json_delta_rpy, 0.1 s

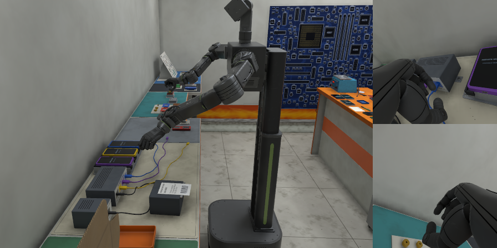R 504 -378 197, 50 -20 -84, 73 -41 54, 7, tips 15 25 91, 15 53 92, 6 37 62, -8 34 55, -18 33 50. L 525 435 115, 32 1 -95, -65 -73 -22, 7, tips 14 -25 90, 15 -54 91, 6 -37 63, -8 -34 55, -18 -33 50. Base. Camera 291 1643 681, 4 -94 -34, -100 -4 -1

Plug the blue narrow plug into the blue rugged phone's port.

{"right": {"position": {"x": -0.1, "y": -0.7, "z": -0.2}}, "left": {"position": {"x": -0.1, "y": -0.6, "z": 0.3}, "grip": 0.10}, "base": {"forward": 0.7, "left": -20.8, "turn_left": 0.0}}
